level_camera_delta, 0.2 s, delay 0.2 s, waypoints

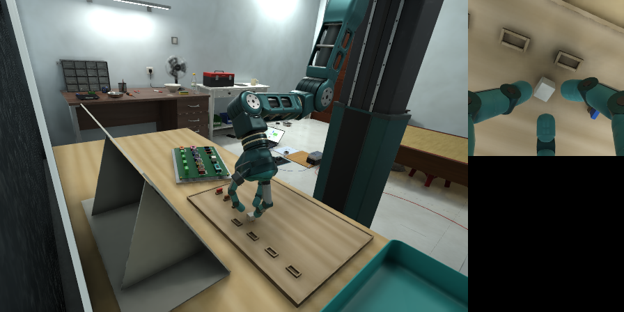R 68 350 503, 0 100 1, -50 0 87, 31, tips 0 -24 152, 21 12 153, -21 12 153. Base. Camera 400, 3 39 92, 100 -7 0

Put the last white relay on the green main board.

R499502500499500500501t500499500i500500500m500500499 B500500500
